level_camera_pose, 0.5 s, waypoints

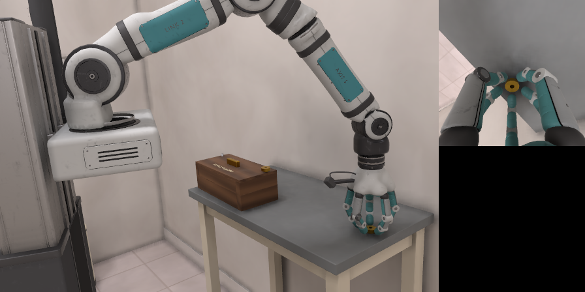R 335 442 880, 0 100 0, 81 0 59, 38, tips 0 -27 146, 26 -8 147, 16 22 146, -16 22 146, -25 -8 147. Base. Camera 463, -2 24 97, 100 8 0
R584610470500600500581500559038t500500500i500500500m500500500r500500500l500500500 B500500500

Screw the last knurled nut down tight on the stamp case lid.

R584612470500600500581500559023t500508500i491503500m495493500r505493500l509503500
